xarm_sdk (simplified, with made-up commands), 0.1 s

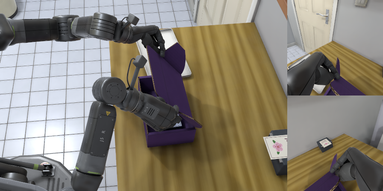R 630 13 192, 51 48 -71, 68 -73 0, 0, tips 4 50 120, 18 41 122, 6 45 69, -10 40 66, -21 39 59. L 609 232 191, 60 -38 -70, -53 -85 0, 0, tips 10 -57 115, 20 -33 115, 6 -47 66, -10 -41 60, -22 -40 54. Base. Camera 521 -550 1013, 2 60 -80, 100 -3 0
right.set_servo_cartesian([629.9, 13.3, 191.8, -179.8, -44.9, 43.0])
right.set_gripper_position(0)
right.move_thumb(3.9, 49.7, 119.7)
right.move_index(18.5, 40.5, 121.8)
right.move_middle(6.2, 44.6, 69.3)
right.move_ring(-9.6, 40.5, 65.7)
right.move_little(-21.3, 39.1, 59.3)
left.set_servo_cartesian([608.7, 232.4, 191.2, 180.0, -45.3, -31.9])
left.set_gripper_position(0)
left.move_thumb(9.7, -57.1, 115.2)
left.move_index(20.3, -33.5, 114.7)
left.move_middle(5.7, -46.9, 65.9)
left.move_ring(-10.0, -40.8, 59.6)
left.move_little(-21.6, -40.2, 53.6)
base.move(0.0, 0.0, 0.0)

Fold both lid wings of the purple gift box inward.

right.set_servo_cartesian([631.1, 12.0, 189.2, -179.8, -44.8, 42.9])
right.set_gripper_position(153)
right.move_thumb(10.9, 22.4, 124.0)
right.move_index(14.9, 71.2, 125.3)
right.move_middle(6.1, 44.1, 73.0)
right.move_ring(-9.6, 40.5, 65.3)
right.move_little(-21.3, 39.2, 58.7)
left.set_servo_cartesian([609.1, 231.9, 189.4, 179.9, -45.0, -32.2])
left.set_gripper_position(132)
left.move_thumb(14.5, -23.3, 124.3)
left.move_index(15.3, -68.0, 125.2)
left.move_middle(6.2, -44.0, 71.6)
left.move_ring(-10.1, -40.6, 61.9)
left.move_little(-20.9, -38.7, 59.3)
base.move(0.1, -0.1, 0.0)
